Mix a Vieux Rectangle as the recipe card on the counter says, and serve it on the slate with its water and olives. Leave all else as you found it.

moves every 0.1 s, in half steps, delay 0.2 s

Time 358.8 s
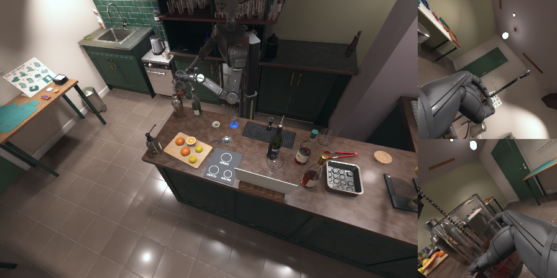C551 R409757596517518403402497483080t512491603i517591603m502590606r488589603l477588585e465737703 L412715592435477573575496566000t515467591i516454591m505462554r491464547l482465543e519750545

L459496532t501495497
L473498547t501494497i501505497
L494498555t501495497m500500499e479506542
L514496555i500504498
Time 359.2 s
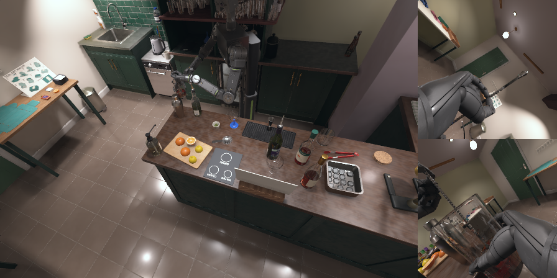C551 R409757596517518403402497483080t512491603i517591603m502590606r488589603l477588585e465737703 L403714594435477573575496566000t515467591i516454591m505462554r491464547l482465543e512750550

L535498543
L549498531t500496498
L557498510m500500501
L557498490
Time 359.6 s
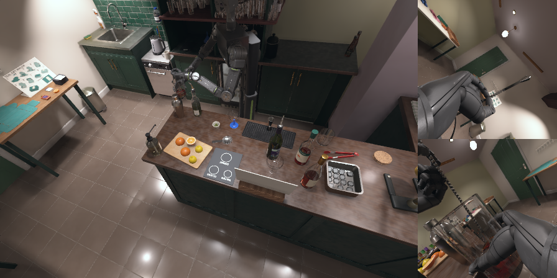C551 R409757596517518403402497483080t512491603i517591603m502590606r488589603l477588585e465737703 L405715603435477573575496566000t515467591i516454591m505462553r491464547l482465543e514752555

L548498468
L534500453i501505497e530494452
L513500445t501496498i501504497
L493500445
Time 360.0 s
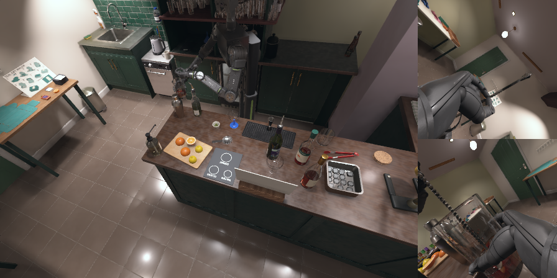C551 R409757596517518403402497483080t512491603i517591603m502590606r488589603l477588585e465737703 L414715601435478573575496566000t515467591i516454591m505462553r491464547l482465543e521753551

L473496456i501504498
L458496469
L450498491
L450498511
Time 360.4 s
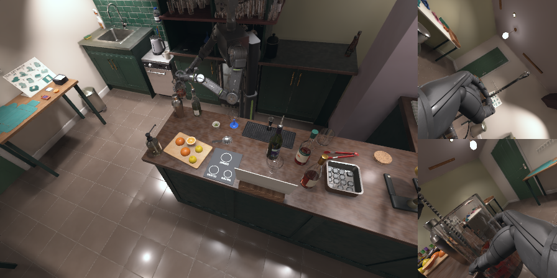C551 R409757596517518403402497483080t512491603i517591603m502590606r488589603l477588585e465737703 L412715592435477573575496566000t515467591i516454591m505462554r491464547l482465543e519750545

L459496532
L473496547t501494498i501506497e463500537
L494496555t501493497i501507496m500500499
L516498553t501496498i501504497
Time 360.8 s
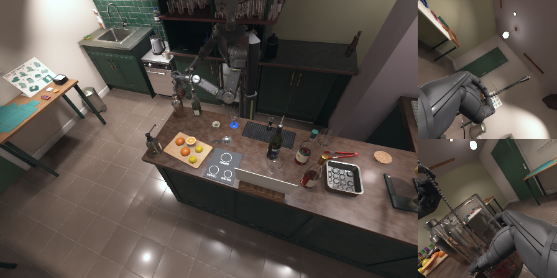C551 R409758596517518403402497483080t512491603i517591603m502590606r488589603l477588585e465737703 L403715594435477573575496566000t515467590i516454591m505462554r491464547l482465543e512750549

L535498543
L549498531
L557498510i500504498m500500501
L557498490
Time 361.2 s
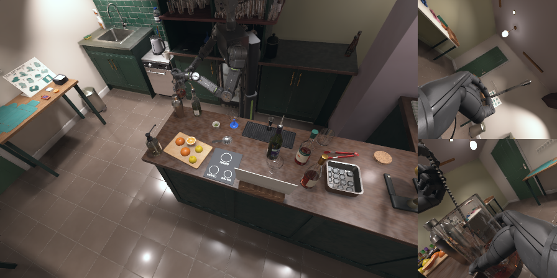C551 R409757596517518403402497483080t512491603i517591603m502590606r488589603l477588585e466737703 L406715603435477573575496566000t515467591i517454591m505462553r491464547l482465543e514752555

L548500468e539500464
L534500453
L513500445
L493498445
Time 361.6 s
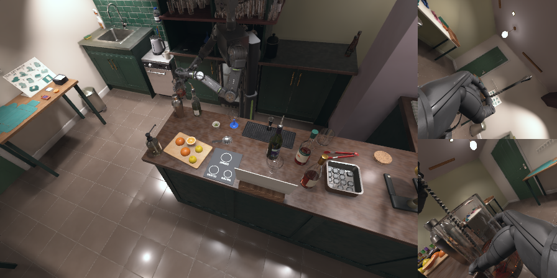C551 R409757596517518403402497483080t512491603i517591603m502590606r488589603l477588585e465737703 L414715601435478573575496566000t515467590i516454591m505462554r491464547l482465543e521753551

L473496456
L458496469
L450498491
L450498511
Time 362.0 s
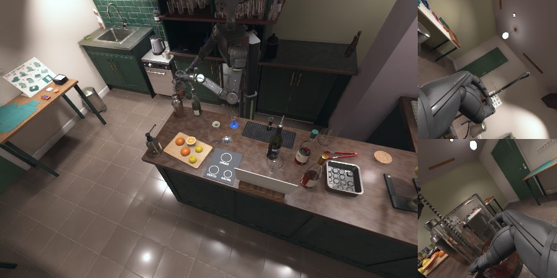C551 R409757596517518403402497483080t512491603i517591603m502590606r488589603l477588585e465737703 L412715592435477573575496566000t515467590i516454591m505462554r491464547l482465543e519750545

L459498532e453496528
L473498547t501495498i501506497m500500499
L494496555t501493497
L514496552t501496498i501504498
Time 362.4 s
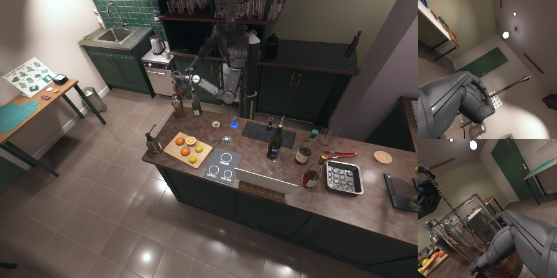C551 R409757596517518403402497483080t512491603i517591603m502590606r488589603l477588585e465737703 L403715594435477573575496566000t515467590i516454591m505462554r491464547l482465543e512750549

L534498545t500496498i501503499
L546498531
L539498518m500500501
L524498508
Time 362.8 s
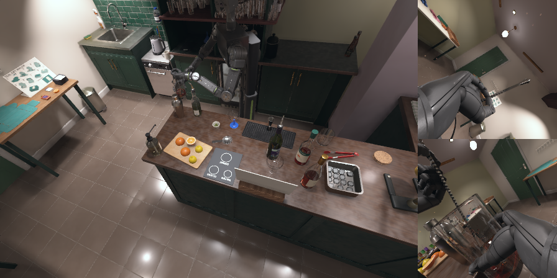C551 R409757596517518403402497483080t512491603i517591603m502590606r488589603l477588585e465737703 L405715603435477573575496566000t515467590i516454591m505462553r491464547l482465543e514752555

hold
hold
hold
hold
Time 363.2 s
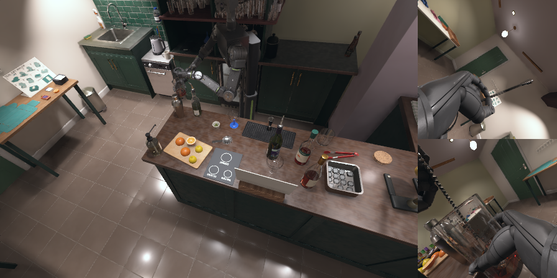C551 R409757596517518403402497483080t512491603i517591603m502590606r488589603l477588585e465737703 L409715604435477573575496566000t515466590i516454592m505462554r491464547l482465543e516753556

L523498492
L539498481
L543498465e535498461
L534498453e528492451
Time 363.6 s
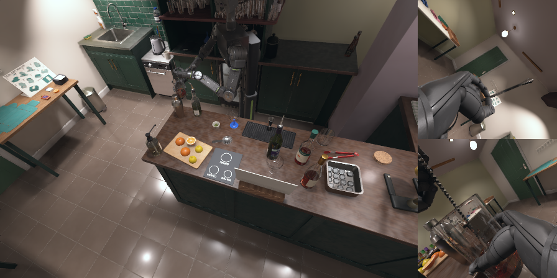C551 R409757596517518403402497483080t512491603i517591603m502590606r488589603l477588585e465737703 L410715604435477573575496566000t515466590i516454592m505462554r491464547l482465543e518753555

L514498446
L493500445
L471498454
L458498469
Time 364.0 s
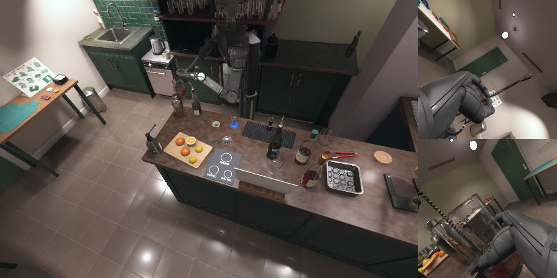C551 R409757596517518403402497483080t512491603i517591603m502590606r488589603l477588585e465737703 L415715596435477573575496566000t515466590i516454592m505462554r491464547l482465543e522751547

L450498491
L450496511
L459496532t501495497i500505497
L473496547t501494497e462502539
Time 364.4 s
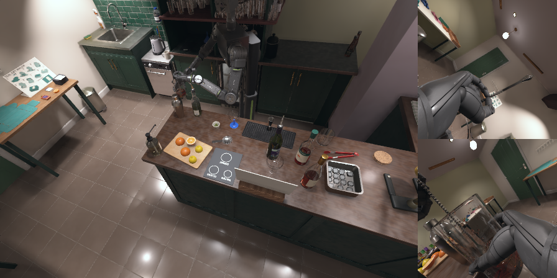C551 R409757596517518403402497483080t512491603i517591603m502590606r488589603l477588585e465737703 L407715591435477573575496566000t515466590i516454592m505462554r491464547l482465543e515750546

L494498555t501495498m500500499e478506541
L514498555t501496498i501504498
L535498543
L549498531
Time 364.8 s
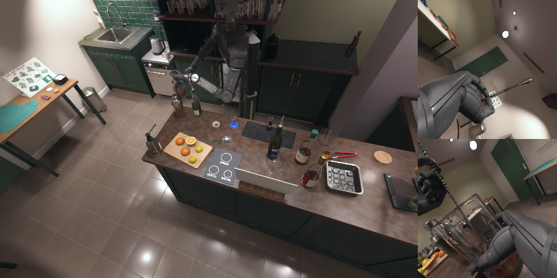C551 R409757596517518403402497483080t512491603i517591603m502590606r488589603l477588585e465737703 L403715599435477573575496566000t515466590i516454591m505462553r491464547l482465543e511751553

L557498510m500500501
L557498490
L548498468
L534500453e531492454
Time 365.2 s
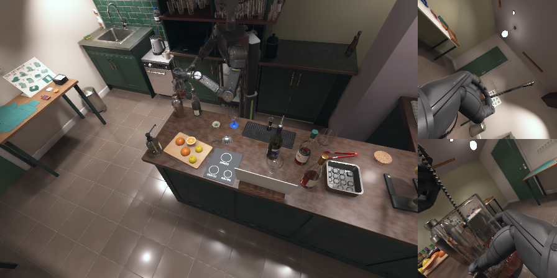C551 R409757596517518403402497483080t512491603i517591603m502590606r488589603l477588585e465737703 L410714603435477573575496566000t515466590i516454591m505462553r491464547l482465543e518753555

L513500445
L493498445
L473496456
L458496469
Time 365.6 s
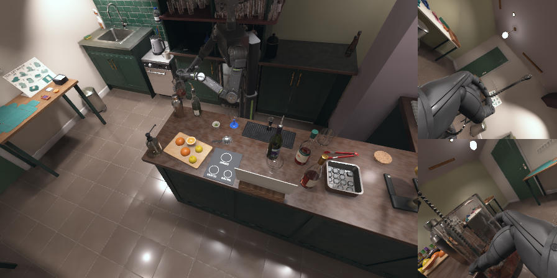C551 R409757596517518403402497483080t512491603i517591603m502590606r488589603l477588585e465737703 L415715596435477573575496566000t515466590i516454591m505462554r491464547l482465543e522751547

L450498491
L450498511
L459498532
L473498547t501495498i501506497m500500499e463502537
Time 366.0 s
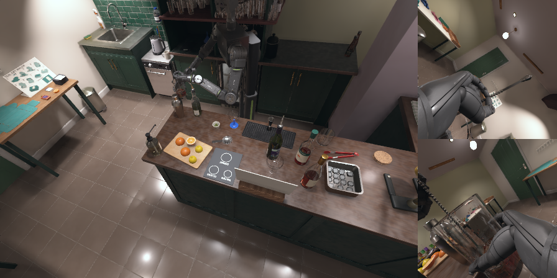C551 R409757596517518403402497483080t512491603i517591603m502590606r488589603l477588585e465737703 L407715591435477573575496566000t515466590i516454591m505462554r491464547l482465543e515750546

L494498555t501494497i501507496
L516496553t500496498i500504497
L535498543
L549498531i501504498
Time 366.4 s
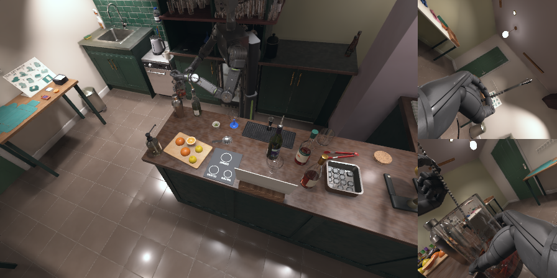C551 R409757596517518403402497483080t512491603i517591603m502590606r488589603l477588585e466737703 L403715599435477573575496566000t515466590i516454591m505462553r491464547l482465543e512751553

L557498510m500500501
L557498490
L548498468e539500464
L534500453e530494452
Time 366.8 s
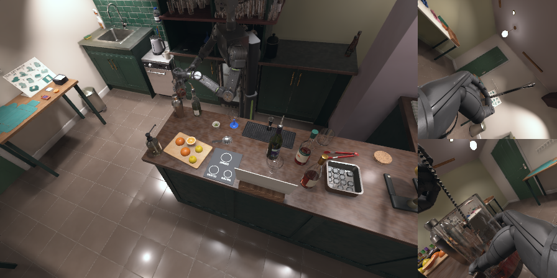C551 R409757596517518403402497483080t512491603i517591603m502590606r488589603l477588585e465737703 L410714603435477573575496566000t514466590i516454591m505462553r491464547l482465543e518753555

L513500445
L493498445
L473496456
L458496469
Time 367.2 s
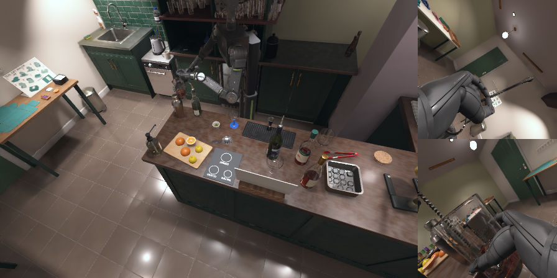C551 R409757596517518403402497483080t512491603i517591603m502590606r488589603l477588585e465737703 L415715596435477573575496566000t515466590i516454591m505462554r491464547l482465543e522751547

L450498491
L449498512
L459498532
L473498547t502495498i501506497m500500499e463500537
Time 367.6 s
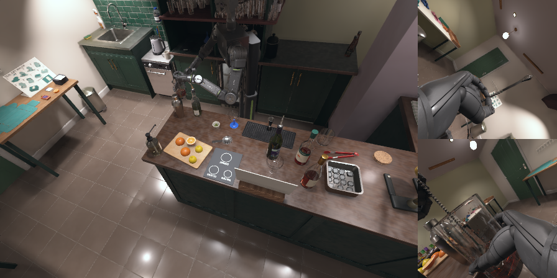C551 R409757596517518403402497483080t512491603i517591603m502590606r488589603l477588585e465737703 L407715591435477573575496566000t515466590i516454591m505462554r491464547l482465543e515750546

L496496554t502494497i501507496
L516496553t501496498i500504497
L535498543
L549498531i501504498
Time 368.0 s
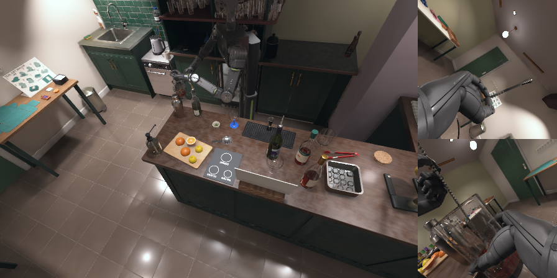C551 R409757596517518403402497483080t512491603i517591603m502590606r488589603l477588585e466737703 L403714599435477573575496566000t515466590i516454591m505462553r491464547l482465543e512751553

L557498510m500500501
L557498490
L548500468
L534500453e531494454
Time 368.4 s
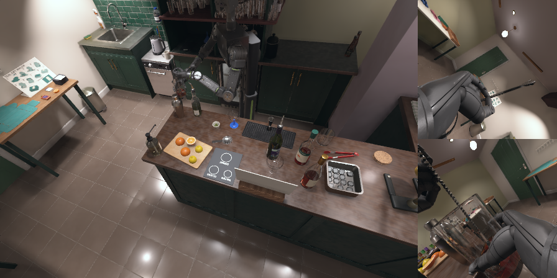C551 R409757596517518403402497483080t512491603i517591603m502590606r488589603l477588585e465737703 L410714603435477573575496566000t515466590i516454591m505462553r491464547l482465543e518753554

L513498445
L493498445
L473498456
L458498469
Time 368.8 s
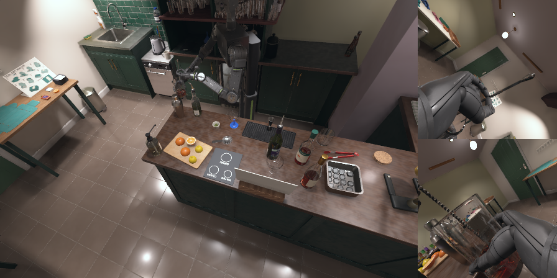C551 R409757596517518403402497483080t512491603i517591603m502590606r488589603l477588585e465737703 L415715596435477573575496566000t515466590i516454591m505462554r491464547l482465543e522751547

L450498491
L450496511
L460496528
L472498539t501495498i501506497m500500499e463500530
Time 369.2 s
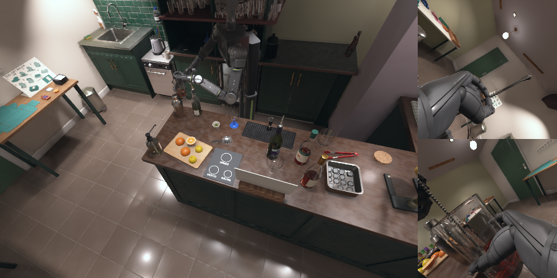C551 R409757596517518403402497483080t512491603i517591603m502590606r488589603l477588585e465737703 L407715591435477573575496566000t515466590i516454591m505462554r491464547l482465543e515750546

L487498538t501496498i501505497
L498498530t501496499
L501498518i500504498
hold
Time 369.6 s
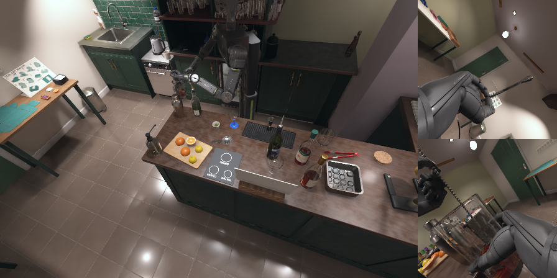C551 R409757596517518403402497483080t512491603i517591603m502590606r488589603l477588585e465737703 L402715597435477573575496566000t515466590i516454591m505462553r491464547l482465543e511750551

Lt501496498m500500501
hold
hold
hold
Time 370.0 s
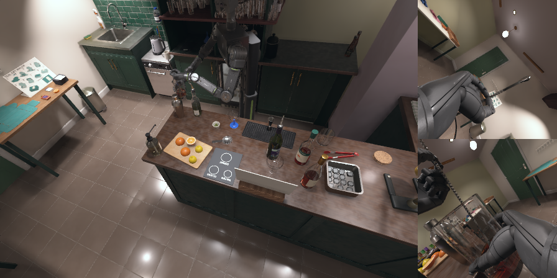C551 R409757596517518403402497483080t512491603i517591603m502590606r488589603l477588585e465737703 L402715599435477573575496566000t515467591i516454591m505463553r491464547l482465543e511750552

hold
hold
hold
hold
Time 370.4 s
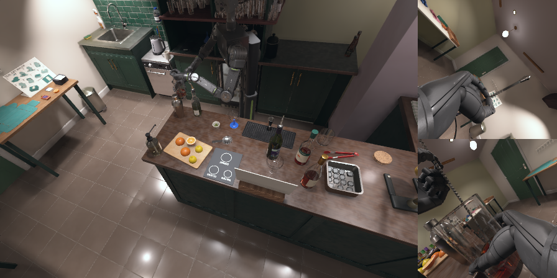C551 R409757596517518403402497483080t512491603i517591603m502590606r488589603l477588585e465737703 L402715599435477573575496566000t515467591i516454591m505462554r491464547l482465543e511750552

L507496507
L511494515
L521494525
L530496530499500502500
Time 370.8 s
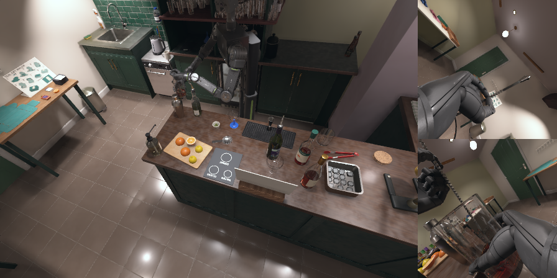C551 R409757596517518403402497483080t512491603i516591603m502590606r488589603l477588585e465737703 L402714599435477573575496566000t515467591i516454591m505462554r491464547l482465543e511750553

L544498522
L553498512
L557498492
L552498473e542500466
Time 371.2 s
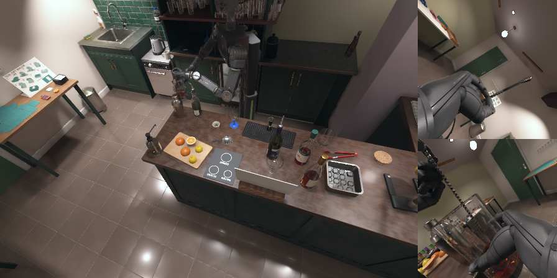C551 R409757596517518403402497483080t512491603i516591603m502590606r488589603l477588585e465737703 L407714603435477573575496566000t515467591i516454591m505462554r491464547l482465543e515752555

L537500455
L518500444
L496500445
L475498452
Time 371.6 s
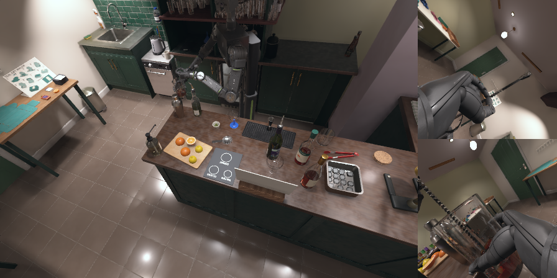C551 R409757596517518403402497483080t512491603i516591603m502590606r488589603l477588585e465737703 L415714599435477573575496566000t515467591i516454591m505462554r491464547l482465543e522752549

L459496468
L451498486
L451496509
L457496528t500496498i501505497e451496524
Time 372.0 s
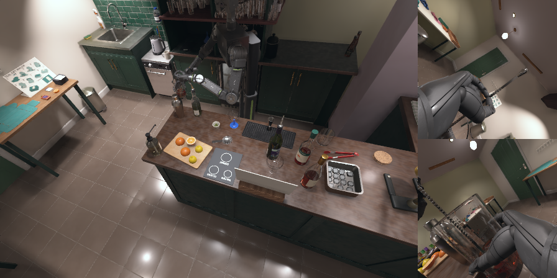C551 R409757596517518403402497483080t512491603i516591603m502590606r488589603l477588585e465737703 L410714591436477573575497566000t516467591i516454591m505462554r491464547l482465543e518750545

L472496546t500495497i501506496
L490498555t500496498i501505497m500500499
L513498554i501504497
L533498546i501504498
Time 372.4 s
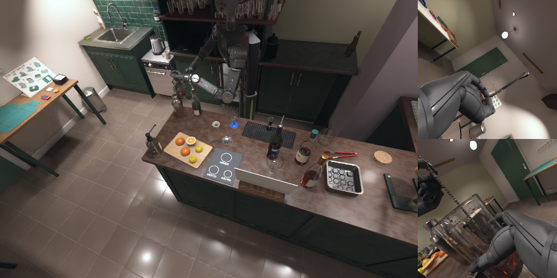C551 R409757596517518403402497483080t512491603i516591603m502590606r488589603l477588585e465737703 L403714596435477573575496566000t515467590i516454591m505462554r491464547l482465543e511750551

L549498531
L558498512m500500501
L557498490e542504479
L551498470
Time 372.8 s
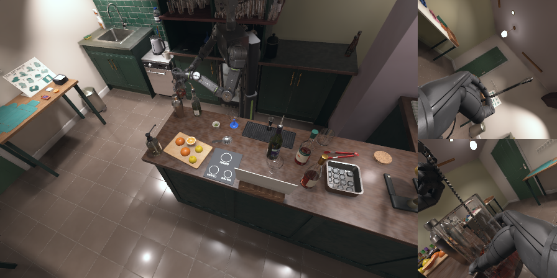C551 R409757596517518403402497483080t512491603i516591603m502590606r488589603l477588585e465737703 L407714603435477573575496566000t515467590i516454591m505463553r491464547l482465543e516752555

L534500453
L516500445
L493498445
L474498454
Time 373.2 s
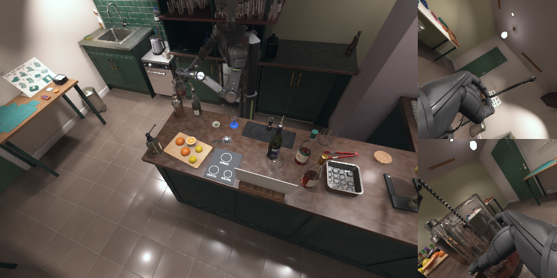C551 R409757596517518403402497483080t512491603i516591603m502590606r488589603l477588585e465737703 L415714598435477573575496566000t515467590i516454591m505462554r491464547l482465543e522752549

L457498471
L448498490
L449496512e446492513
L458496531
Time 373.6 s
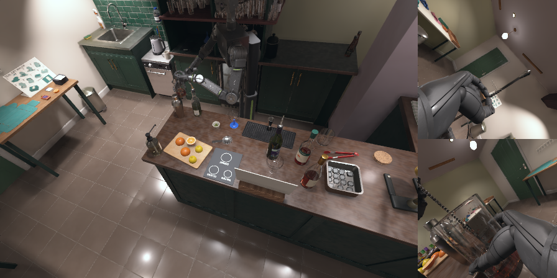C551 R409757596517518403402497483080t512491603i516591603m502590606r488589603l477588585e465737703 L410714591436477573575497566000t515467590i516454591m505462554r491464547l482465543e517750545

L476496547t501495498i501506497m500500499
L494498555t501496498i501505497
L516496553i501504497
L536498546
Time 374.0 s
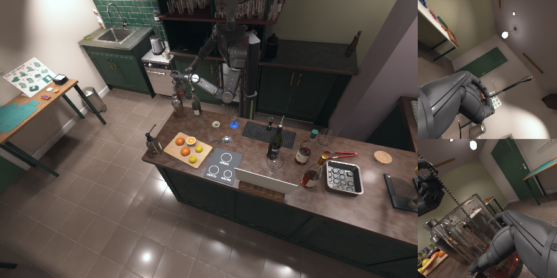C551 R409758596517518403402497483080t512491603i516591603m502590606r488589603l477588585e465737703 L402714596435477573575496566000t515467590i516454591m505462553r491464547l482465543e511750551

L548498530i500504498m500500501
L551498515e534508500
L544498500e530504490
L535498493
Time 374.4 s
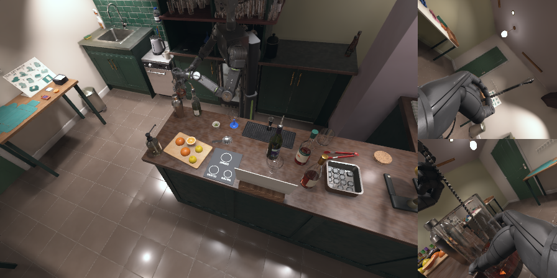C551 R409757596517518403402497483080t512491603i516591603m502590606r488589603l477588585e465737703 L408714604435477573575496566000t515467590i516454591m505463553r491464547l482465543e516752555

hold
hold
L506500499
hold
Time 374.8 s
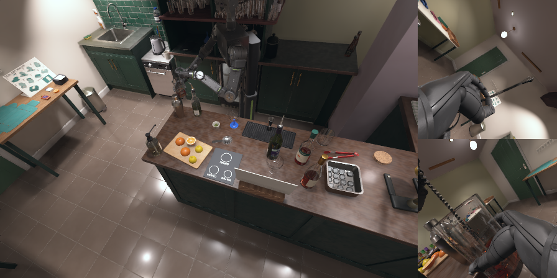C551 R409757596517518403402497483080t512491603i516591603m502590606r488589603l477588585e465737703 L412714603435477573575496566000t515467590i516454591m505463554r491464547l482465543e519753554

hold
hold
hold
hold
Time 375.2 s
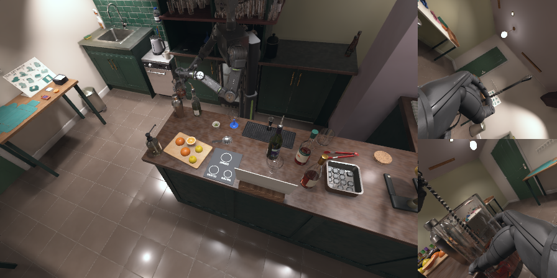C551 R409757596517518403402497483080t512491603i516591603m502590606r488589603l477588585e465737703 L413714603435477573575496566000t515467590i516454591m505463554r491464547l482465543e519753554

hold
hold
hold
hold
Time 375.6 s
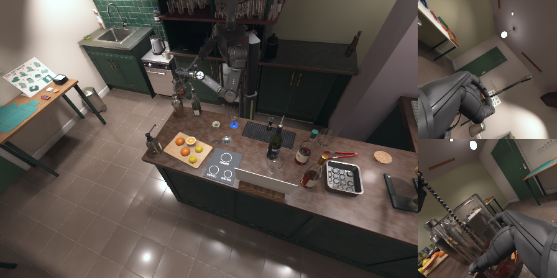C551 R409757596517518403402497483080t512491603i517591603m502590606r488589603l477588585e465737703 L413714603435477573575496566000t515467590i516454591m505463554r491464547l482465543e519753554

hold
hold
hold
hold
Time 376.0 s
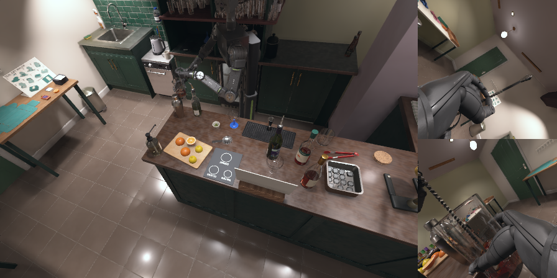C551 R409757596517518403402497483080t512491603i516591603m502590606r488589603l477588585e465737703 L413714603435477573575496566000t515467590i516454591m505463554r491464547l482465543e519753554

L500488497
L494476495
L486456492
L482438487
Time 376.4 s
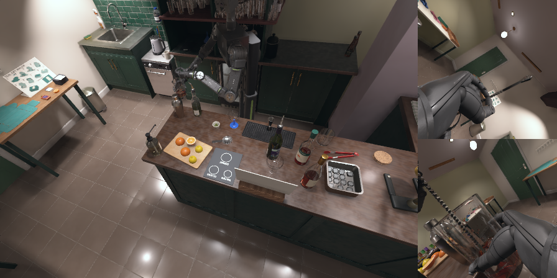C551 R409757596517518403402497483080t512491603i516591603m502590606r488589603l477588585e465737703 L412713603435477573575496566000t515467590i516454591m505463554r491464547l482465543e518752553

L481420481501500498500e433468456
L484406478e428460450
L488392479e422452451
L493382483e421448460
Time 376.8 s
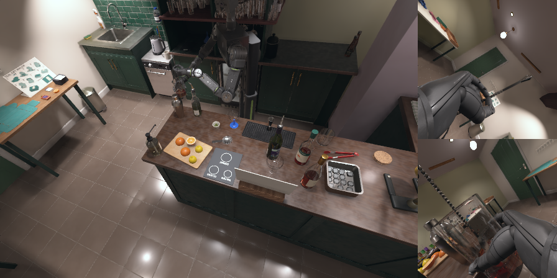C551 R409757596517518403402497483080t512491603i516591603m502590606r488589603l477588585e465737703 L409703601435477573575496566000t515467590i516454591m505463554r491464547l482465543e508748547

L500374490e416442469
L503372492i501505496e417438474
L508384486t500494498i501506496m500500499e430440474
L510404470500500503500t501493497i502507496e451446469
